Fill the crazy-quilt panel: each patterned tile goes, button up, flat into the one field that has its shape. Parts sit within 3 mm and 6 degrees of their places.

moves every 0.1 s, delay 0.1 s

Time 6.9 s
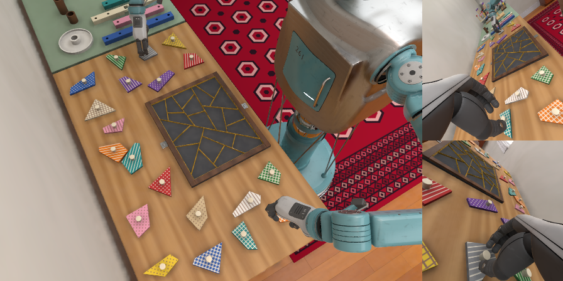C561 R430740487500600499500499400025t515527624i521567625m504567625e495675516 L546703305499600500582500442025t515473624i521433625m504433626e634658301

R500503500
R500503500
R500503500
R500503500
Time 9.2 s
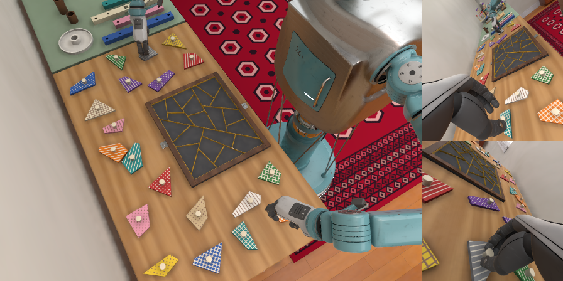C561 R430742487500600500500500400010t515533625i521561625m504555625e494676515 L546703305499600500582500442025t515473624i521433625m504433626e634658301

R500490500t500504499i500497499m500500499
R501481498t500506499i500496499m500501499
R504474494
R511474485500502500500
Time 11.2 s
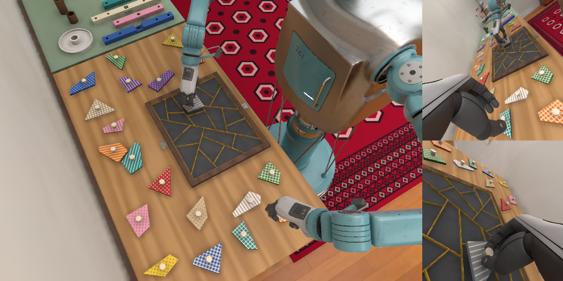C561 R480736419500600500473500404007t515535624i521560625m504554625e497683514 L546703305500600500582500442025t515473624i521433625m504433626e634658301

hold
R500501501
hold
hold
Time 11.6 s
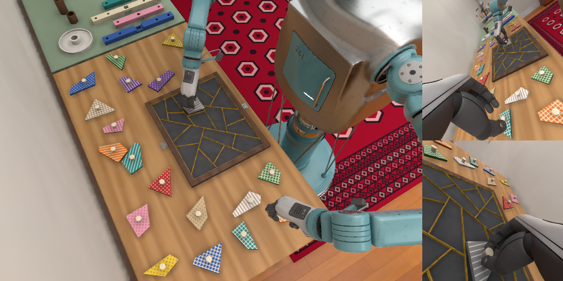C561 R481737419500600500473500404007t515535624i521560625m504554625e497684514 L546703305499600500582500442025t515473624i521433625m504433626e634658301

R499501501500504500500
R498503502500508500500
R499508502500507500500
R500510501
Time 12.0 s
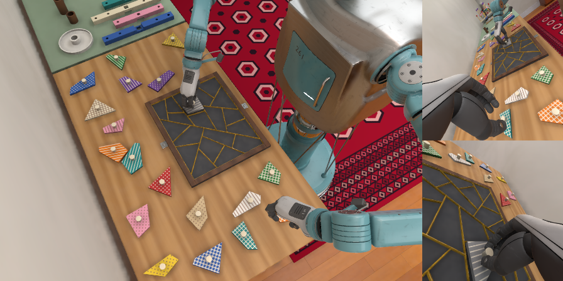C561 R480738420500600500466500406007t515535624i521560625m504554625e498684514 L546703305499600500582500442025t515473624i521433625m504433626e634658301

R500508500
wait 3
R500501500t501502500i500499500
R500500500t500501500i500501500
Rt500499500m500501500
Rt500498500i500502500m500502500
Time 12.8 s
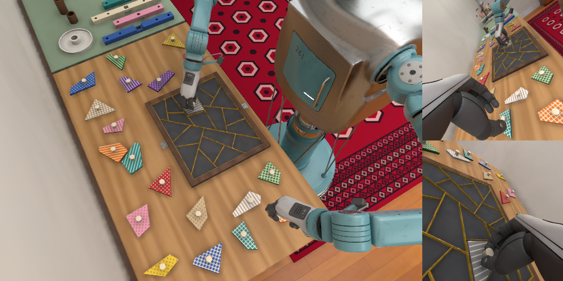C561 R480740420500600500465500406010t515534624i521561625m504555625e499686514 L546703305500600500582500442025t515473624i521433625m504433626e634658301

Rt500497500i500502500m500503500
R500499500t500496500i500503500m500504500
R500497500t500492500i500507500m500510500
R498493501i500505500m500509501
R492486507500502500500t500497500i500502500m500507501
R483480515500504500500
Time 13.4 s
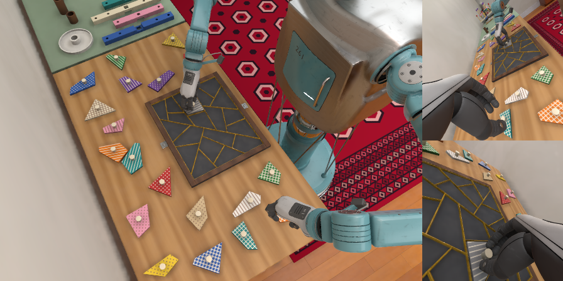C561 R479738420500600500465500406024t515527624i521567625m504565625e498684515 L546703305499600500582500442025t515473624i521433625m504433626e634658301

R469478527500506500500e500475519
R456479538500508500500m500501500e502471523
R449484544500510500500
R448487545500511500500
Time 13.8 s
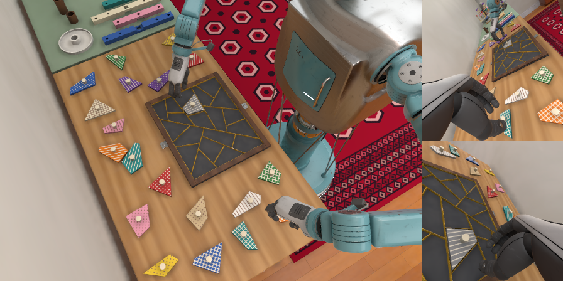C561 R468730430500600500457500410024t515527624i521566625m504566625e498676521 L546703305499600500582500442025t515473624i521433625m504433626e634658301

R451490543500510500500
R456492538500508501500
R470496526500506501500
R483498515
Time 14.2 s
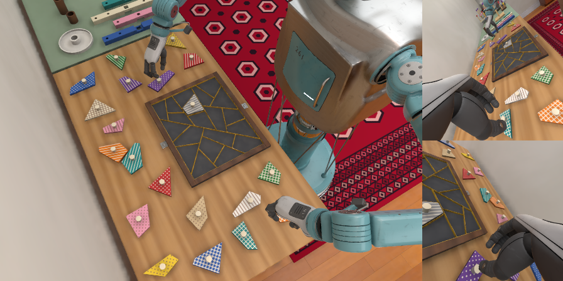C561 R445725449500600500444500417025t515527624i521566625m504567625e501669527 L546703305499600500582500442025t515473624i521433625m504433626e634659301

R494500506
R498500501500501500500
hold
hold
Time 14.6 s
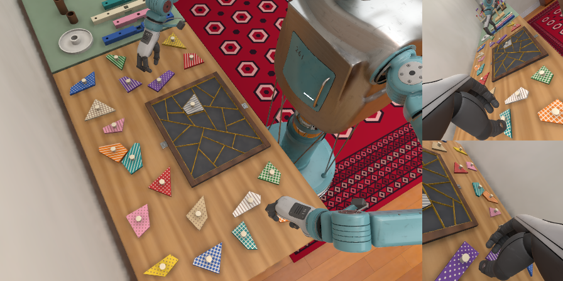C561 R443725451500600500443500418025t515527624i521566625m504567625e501669527 L546703305499600500582500442025t515473624i521433625m504433626e634659301

hold
R506515496
R510530493
R510536493
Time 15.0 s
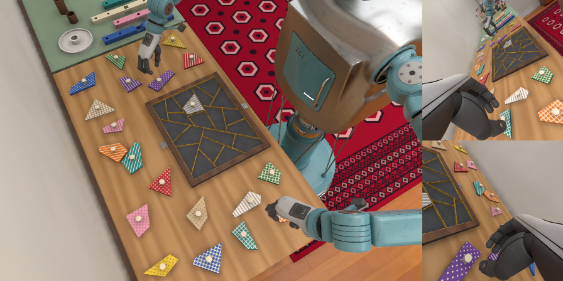C561 R444729450500600500442500418025t515527624i521566625m504567625e501670527 L546703305499600500582500442025t515473624i521433625m504433626e634659301

R506532496t500503500i500498500m500497500
R503523498t500505500i500495500m500495500
R502514500m500495500
R500506500t500504500i500495500m500495500
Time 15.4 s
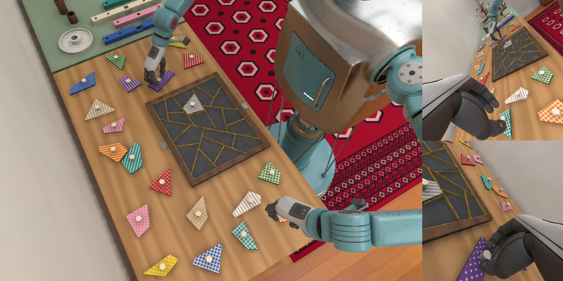C561 R446741449500600500442500418018t515530624i521563625m504564625e501675525 L546703305499600500582500442025t515473624i521433625m504433626e634659301

Rt500504500i500495500m500495500
Rt500504500i500495500m500495500
Rt500504500i500495500m500494500
Rt500499500i499500500m500494500
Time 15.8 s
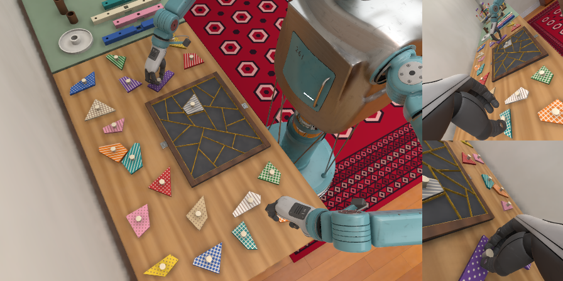C561 R446742449500600500442500418009t515533625i522559626m504557626e501676525 L546703305499600500582500442025t515473624i521433625m504433626e634659301

R500500500m500494500
Rt501504499i499496499m500500499
R500497500t501508498i500494498
R500490500t501507499m500501499
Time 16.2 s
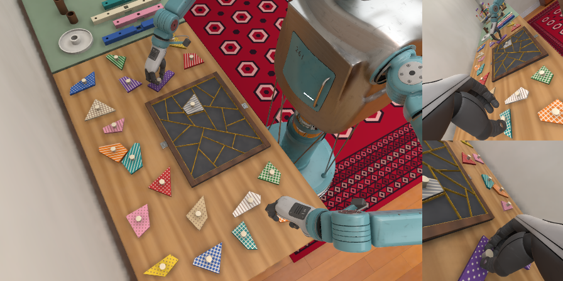C561 R446742449500600500442500418008t515533625i521558626m504554625e501675525 L546703305500600500582500442025t515473624i521433625m504433626e634659301

R502481498501498500500
R506474495501495500500i500495499
R514473486500487500500
R526478473500476500500
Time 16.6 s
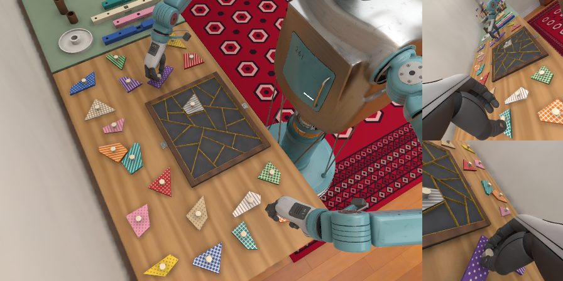C561 R448733447500600500447500415007t515534625i522558626m504554625e501673526 L546703305500600500582500442025t515473624i521433625m504433626e634659301

R536486461500467500500e489503485
R542494455500462499500
R545498453500459499500
R547500453500458499500
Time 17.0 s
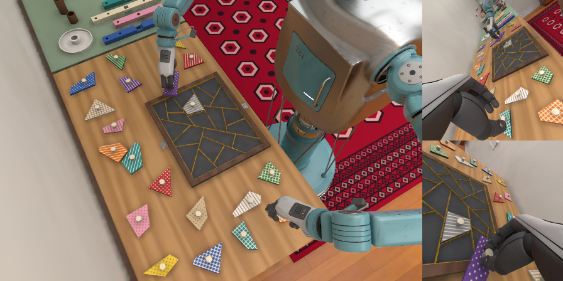C561 R466728429500600500499500400007t515534625i522558626m504554625e495676517 L546703305500600500582500442025t515473624i521433625m504433626e634658301

R546500453500458500500
R546500452500458500500
R546500452500458500500
R546500453500458500500
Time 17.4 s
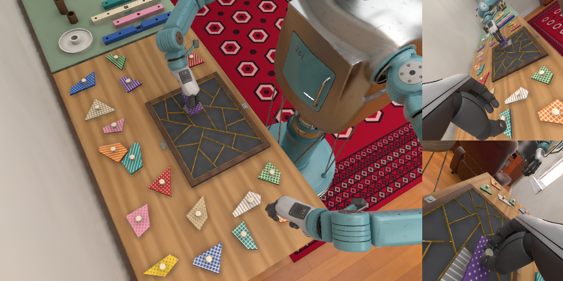C561 R483729412500600501550501414007t515534625i522558626m504554625e490682502 L546703305500600500582500442025t515473624i521433625m504433626e634658301

R545501454500459500500e493505432
R543503455500460499500e498501430
R536508462500467499500
R526515473500477500500
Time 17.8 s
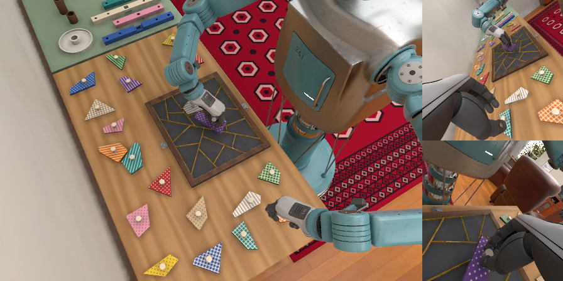C561 R502730393500600501590500456007t515534625i522558626m504554625e488684474 L546703305500600500582500442025t515473624i521433625m504433626e634659301

R515518486500487500500
R506517495500494500500
R501513499
hold
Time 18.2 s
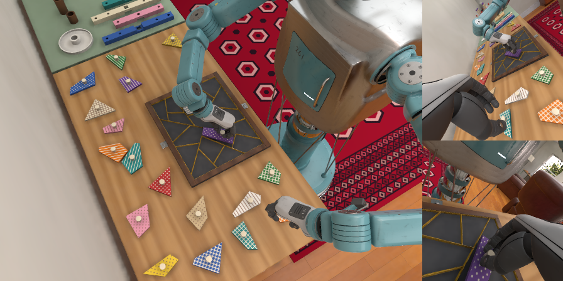C561 R508736388500600501596500472007t516534625i521556626m504556626e491687461 L546703305500600500582500442025t515473624i521433625m504433626e634659301

hold
hold
R500501500499506500500
R500503501499511500500
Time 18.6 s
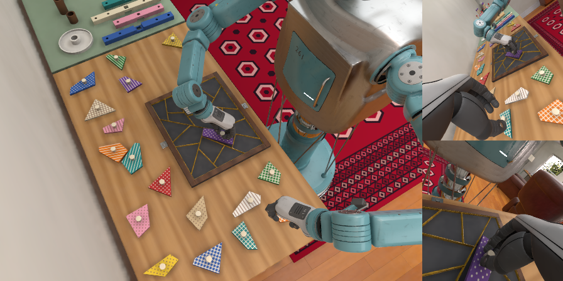C561 R507737388500600500595500469007t516534625i521556625m504556626e491688461 L546703305499600500582500442025t515473624i521433625m504433626e634659301

R500507501500509500500
R500510501
R501508500
hold
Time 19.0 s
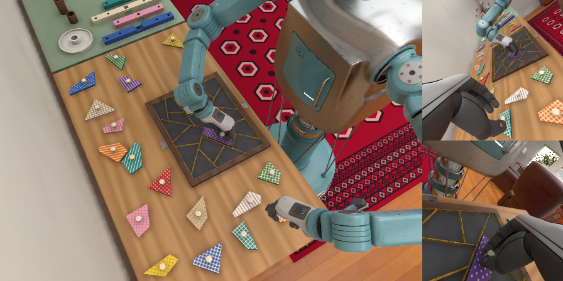C561 R507740388500600500592500462006t516534625i521556625m504556626e492689464 L546703305499600500582500442025t515473624i521433625m504433626e634659301

R500503500i499499499m500496498
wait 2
Rt499502499i500499500m500498499
R500502500t500499500m501500500
Ri501500500m500501500
Rt500498500i500502500m500502500
R500501500t500497500i500503500m500503500
Rt500496500i500503500m500504500
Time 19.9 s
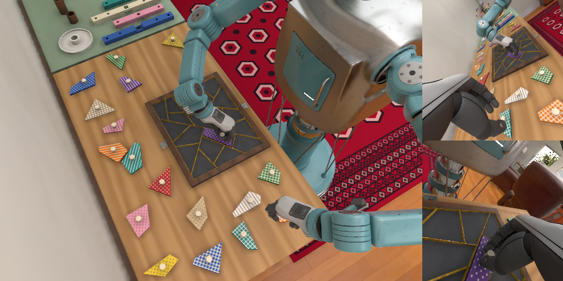C561 R507740388500600500592500462008t516534625i522557625m504557625e492689464 L546703305499600500582500442025t515473624i521433625m504433626e634659301

R500498500t499491500i500510500m500510500
R500494502t499490500i500510500m500508500
R497486510t499494500i500507500
R492479521t499500500i500502500
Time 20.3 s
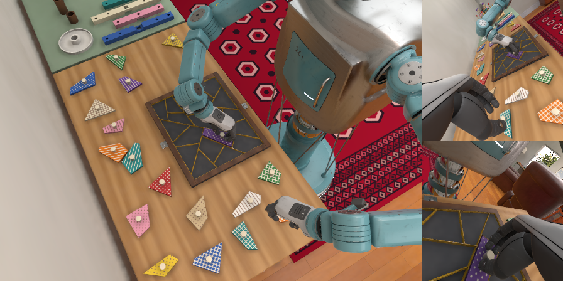C561 R507739388500600500593500462024t516526625i521565625m504565625e492689464 L546703305499600500582500442025t515473624i521433625m504433626e634659301

R485478539i500499500
R480480553500499500500e491486551
R477484562
R476486565t500501500
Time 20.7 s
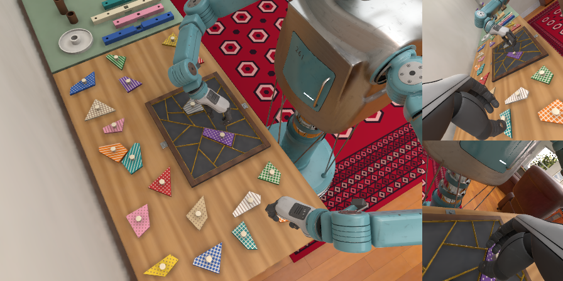C561 R502731403500600500593500462026t515526625i521567625m504567625e488685478 L546703305499600500582500442025t515473624i521433625m504433626e634659301

R476490566
R476492566500499500500
R476496566
R476499566501498500500
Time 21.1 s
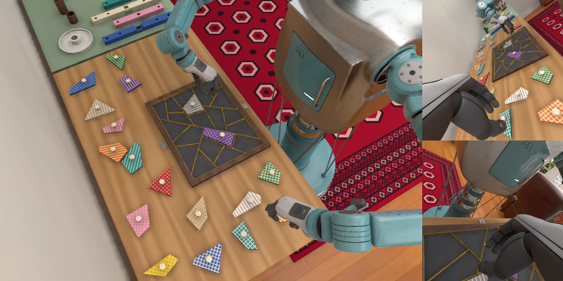C561 R491726430499600499593500463025t515527625i521567625m504567625e490679502 L546703305499600500582500442025t515473624i521433625m504433626e634658301

R476500565e515480540
R476500564e515479535
R477500561
R480500553501499500500
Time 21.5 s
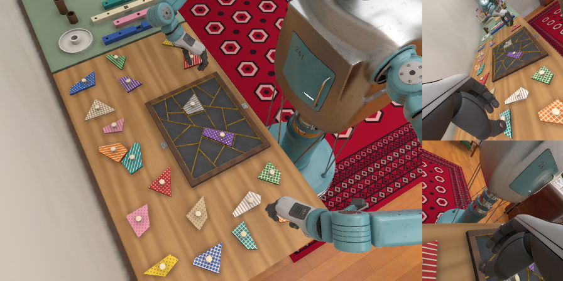C561 R480725460499600500594500465025t515527625i521567625m504567625e497669523 L546703305499600500582500442025t515473624i521433625m504433626e634658301

R487501537
R493501520
R497500508
hold
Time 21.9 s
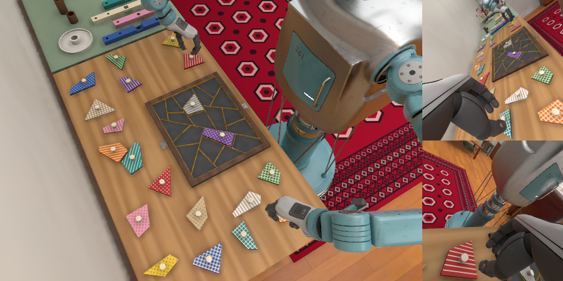C561 R475726474500600500594500465025t515527625i521567625m504567625e500667527 L546703305499600500582500442025t515473624i521433625m504433626e634658301

R500500500500500500500
hold
hold
R502515505
R505530510
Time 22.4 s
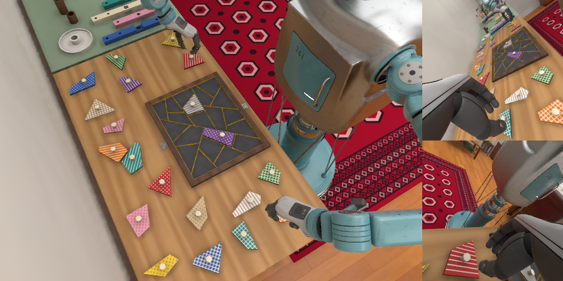C561 R475727475500600500594500465025t515527625i521567625m504567625e500667527 L546703305499600500582500442025t515473624i521433625m504433626e634658301

R505536510
R504531507t500503500i500497500m500497500
R502523503t500506500i500495500m500495500
R501514501i500495500m500495500
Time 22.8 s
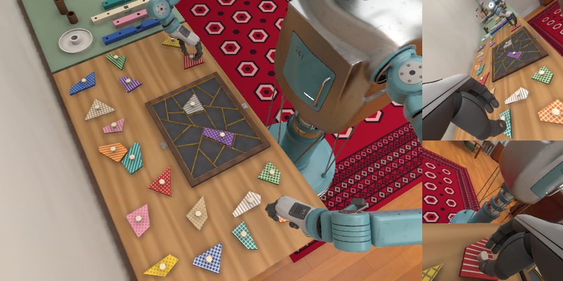C561 R477739478500600500594500465022t515528625i521565625m504565625e501670528 L546703305499600500582500442025t515473624i521433625m504433626e634658301

R500506500t500505500i500495500m500494500
Rt500505500i500495500m500494500
Rt500505500i500495500m500494500
Rt500501500i500499500m500494500
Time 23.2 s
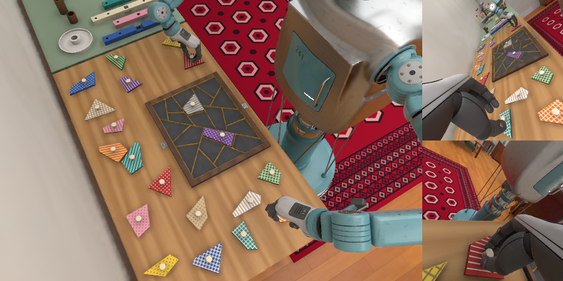C561 R477742478500600500594500465009t515534625i521559626m504557626e501671527 L546703305499600500582500442025t515473624i521433625m504433626e634658301

Rm500494500
Rt500503499i500497499m500499499
Rt501507498i499495499
R500497500
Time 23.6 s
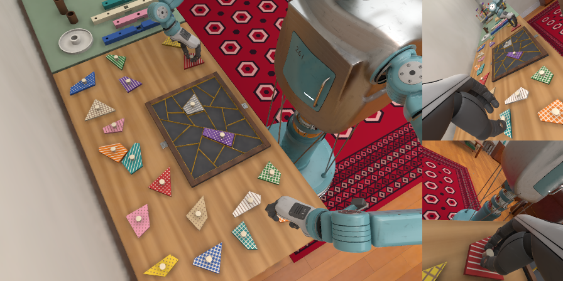C561 R477742478500600500594500465008t515534625i522559626m504554626e501671527 L546703305499600500582500442025t515473624i521433625m504433626e634658301

R500490500
R501482498500502500500t500505499m501499500
R503474494500505500500
R509473484500514500500
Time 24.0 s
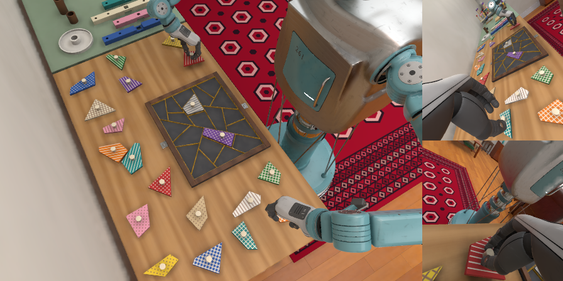C561 R477735477499600500593501462007t515535625i521559626m504555625e502669529 L546703305500600500582500442025t515473624i521433625m504433626e634658301

R516478471500527500500
R523486460500537499500
R527493453499544500500
R528499452499545500500
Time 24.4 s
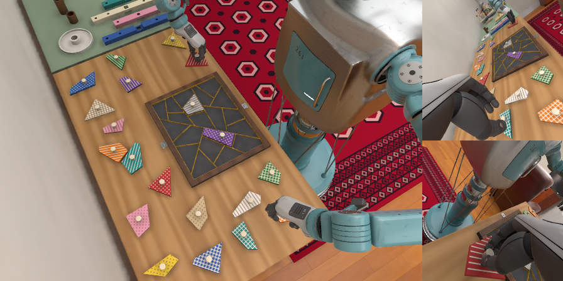C561 R486729462499600501565502424007t515535625i521559626m504555625e506663534 L546703305500600500582500442025t515473624i521433625m504433626e634658301

R526502455499541500500
R523505460499536500500
R518512469498528500500
R512517478498519500500e496509495
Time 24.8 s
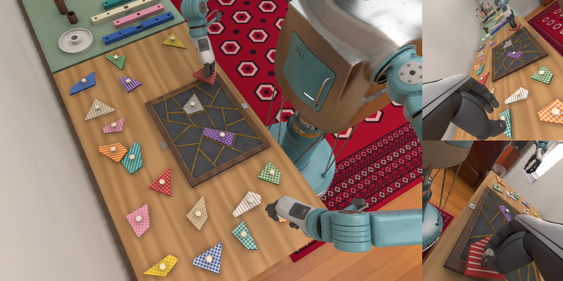C561 R495730447499600502523502403007t515535625i521559626m504555625e507663535 L546703305500600500582500442025t515473624i521433625m504433626e634658301

R507518489498509499500
R502514496499503500500
R501509500
hold
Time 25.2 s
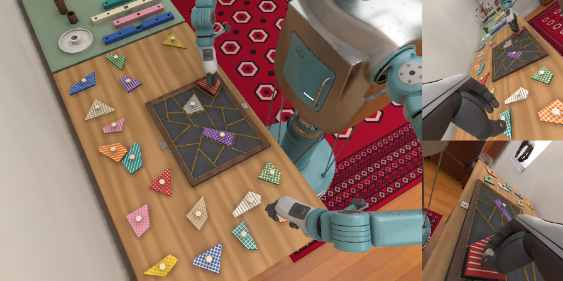C561 R497737443500600500511500401007t515535625i521559626m504555625e506667534 L546703305500600500582500442025t515473624i521433625m504433626e634659301

hold
hold
R499502501
R499505501500501500500
R499508501
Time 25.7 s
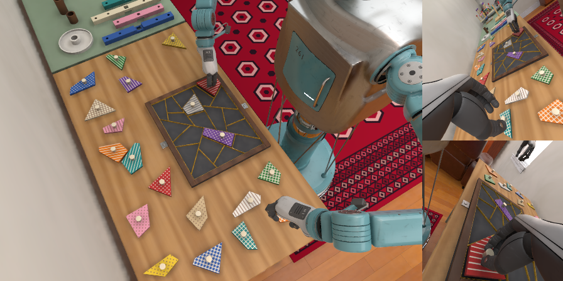C561 R497738444500600500510500401007t515535625i521559626m504555625e506667534 L546703305499600500582500442025t515473624i521433625m504433626e634659301

R500509500
R500506500
hold
hold
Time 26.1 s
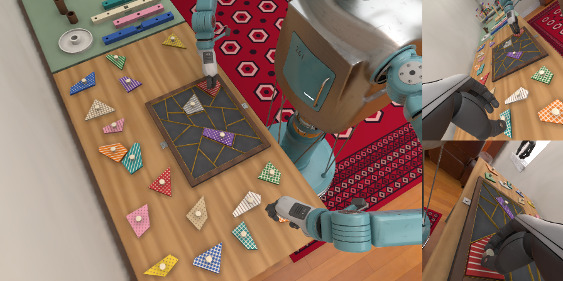C561 R497740444500600500510500400008t515534625i521559626m504555626e506668533 L546703305499600500582500442025t515473624i521433625m504433626e634659301

Rt500503499i500498499
R500501500t500501500i500500501m500499500
Rt500499500i500501500m500501500
Rt500498500i500502500m500502500
Rt500498500i500503500m500503500
R500500501t500497500i500504500m500504500
R500497501t500491500i500509500m500510500
R499493502t501491499i500510499
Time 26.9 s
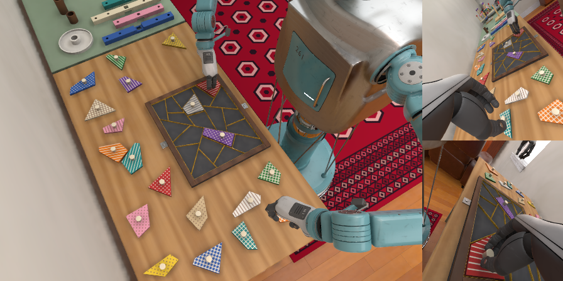C561 R497740444500600500510500400014t514531625i521562626m504559626e506668533 L546703305499600500582500442025t515473624i521433625m504433626e634659301

R494486507500498500500t501496499i500505499
R487480516500495500500i500501500
R477479530500491500500i500498500
R468480542501487500500t500501500
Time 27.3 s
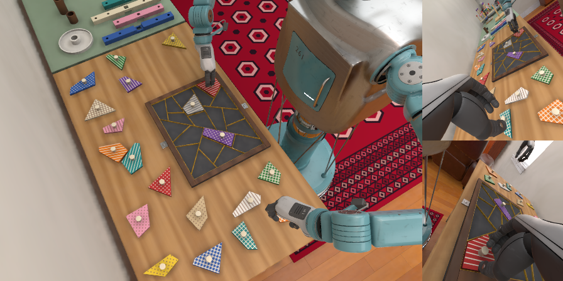C561 R494735447500600500513500401027t515526624i521568625m504567626e507664535 L546703305499600500582500442025t515473624i521433625m504433626e634659301

R462483549500485500500
R461486550500484499500
R461490551500484499500
R461493551500484500500
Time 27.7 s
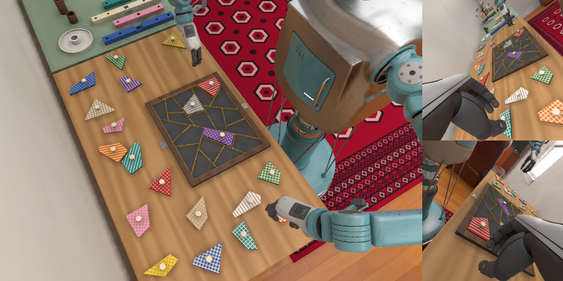C561 R479727466500600500532500405026t515526624i521567625m504567626e511656539 L546703305499600500582500442025t515473624i521433625m504433626e634659301

R460496552500484500500
R461499551501484500500
R463501548501485500500
R467502542501487501500
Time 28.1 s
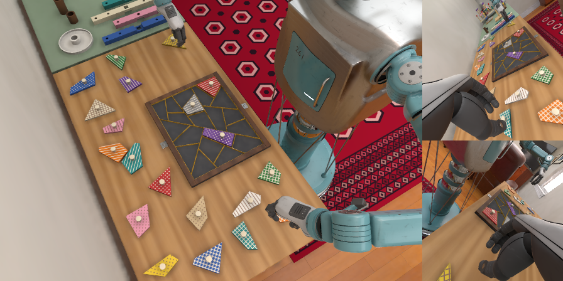C561 R463725487500600499553499415025t515526624i521567625m504567626e507660536 L546703305499600500582500442025t515473624i521433625m504433626e634659301

R478502529501491500500
R488502516502495500500
R495501506
hold
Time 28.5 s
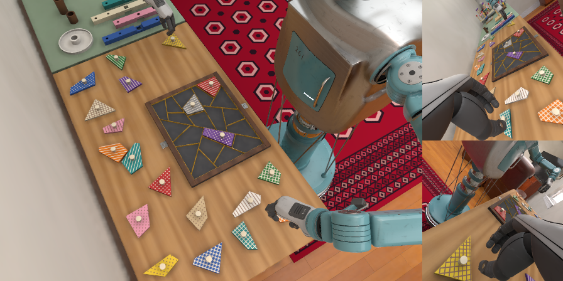C561 R452725500500600499564499423025t515526624i521567625m504567626e501666529 L546703305500600500582500442025t515473624i521433625m504433626e634659301

hold
hold
hold
R505516504
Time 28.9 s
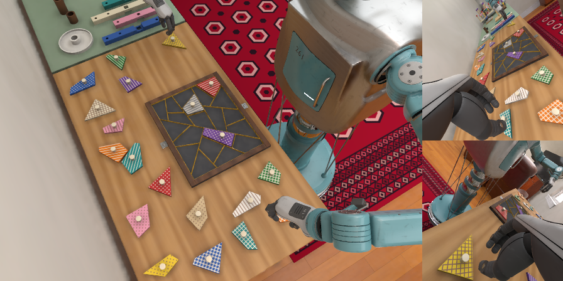C561 R452725500500600500564500423025t515526624i521567625m504567626e501666529 L546703305499600500582500442025t515473624i521433625m504433626e634659301

R510530508
R510536509e504505502
R506531506t500502500i500498500m500497499
R503523502t500504500i500495500m500494499
